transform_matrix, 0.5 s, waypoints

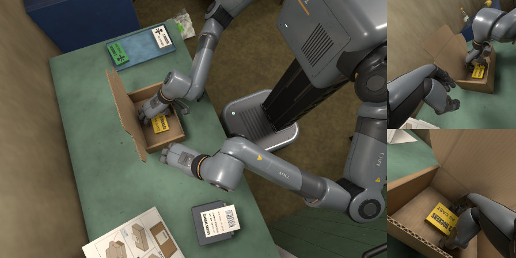R 612 -42 819, 0 0 -100, 100 0 0, 75, tips 17 2 124, 28 91 125, 6 96 124, -17 91 121. L 583 161 965, 12 -13 -98, -69 70 -18, 30, tips 17 -24 124, 26 -70 125, 6 -70 125, -15 -70 121. Base. Camera 579 294 1657, -10 -28 -96, -93 37 -1
right matrix: 0.004 1.000 -0.004 0.612 1.000 -0.004 -0.001 -0.042 -0.001 -0.004 -1.000 0.819; gripper: 0.075; thumb: 0.017 0.002 0.124; index: 0.028 0.091 0.125; middle: 0.006 0.096 0.124; ring: -0.017 0.091 0.121
left matrix: -0.709 -0.694 0.122 0.583 -0.705 0.698 -0.127 0.161 0.003 -0.176 -0.984 0.965; gripper: 0.030; thumb: 0.017 -0.024 0.124; index: 0.026 -0.070 0.125; middle: 0.006 -0.070 0.125; ring: -0.015 -0.070 0.121
base: 0.000 0.000 0.000

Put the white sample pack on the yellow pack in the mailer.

right matrix: 0.004 1.000 -0.005 0.611 1.000 -0.004 -0.001 -0.050 -0.001 -0.005 -1.000 0.898; gripper: 0.074; middle: 0.006 0.092 0.124
left index: 0.025 -0.070 0.125
